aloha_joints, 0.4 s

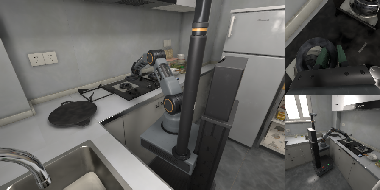R joints 25 39 81 128 -24 68, 635 -332 88, 47 -58 -67, -78 -63 -1, 28. Torso joints 369. Base. Camera -211 661 512, 55 -71 -44, -79 -61 -1
[0.431, 0.673, 1.407, 2.228, -0.427, 1.195, 0.29, 0.369, 0.000, 0.000, 0.000]

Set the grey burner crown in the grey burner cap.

[0.336, 0.702, 1.447, 2.112, -0.379, 1.313, 0.00, 0.369, 0.000, 0.000, 0.000]
